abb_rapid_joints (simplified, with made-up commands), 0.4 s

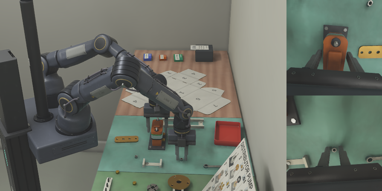R joints 60 39 31 96 -51 48 -58, 399 -478 878, 0 0 -100, 83 -56 0, 23. L joints -48 84 20 47 -34 71 -54, 388 -301 923, 0 0 -100, -82 57 0, 65. Torso joints 580. Base. Camera -436 -1711 1911, 42 79 -45, 87 -49 -3
T_ROB_R: MoveAbsJ [60.2,39.3,31.0,96.1,-50.8,47.5,-57.9], v10, fine, tool0;
T_ROB_R: g_MoveTo 22.7;
T_ROB_L: MoveAbsJ [-47.7,84.1,20.3,46.8,-34.3,70.9,-54.5], v10, fine, tool0;
T_ROB_L: g_MoveTo 64.8;
Set_torso [579.9];
Set_base [0.0,0.0,0.0];

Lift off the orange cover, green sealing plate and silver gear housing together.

T_ROB_L: g_MoveTo 20.5;
Set_base [0.0,0.1,0.0];
